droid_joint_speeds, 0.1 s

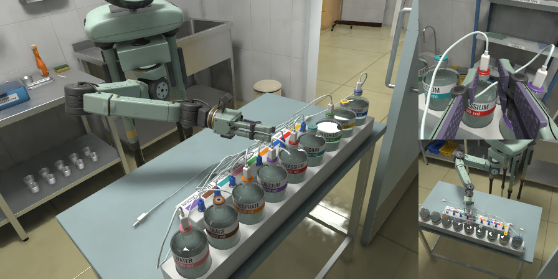R joints 53 108 -92 123 -1 -25 -80, 799 236 213, 71 70 -8, 70 -70 15, 26. Torso joints 587. Base. Camera 1464 -99 666, -82 21 -53, 31 94 -12

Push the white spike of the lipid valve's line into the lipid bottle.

[0.57, -0.01, 0.08, -0.03, -0.35, 1.09, -0.21, 0.78, -0.001, 0.000, 0.000, 0.00]
